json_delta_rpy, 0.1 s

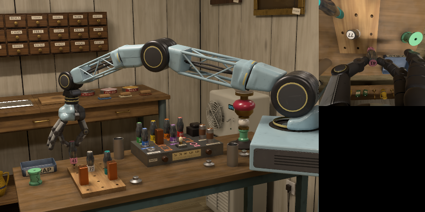R 990 -157 142, 4 4 -100, 75 66 5, 19, tips 0 -20 174, 30 97 175, 0 22 177, -30 97 175. Base. Camera 44 1346 669, 33 -92 -21, -94 -33 -3

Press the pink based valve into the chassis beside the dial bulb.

{"arm": {"position": {"x": -5.0, "y": -3.5, "z": 3.5}, "grip": 0.03, "ring": {"ring_x": 0.0, "ring_y": -0.9, "ring_z": 0.6}}}
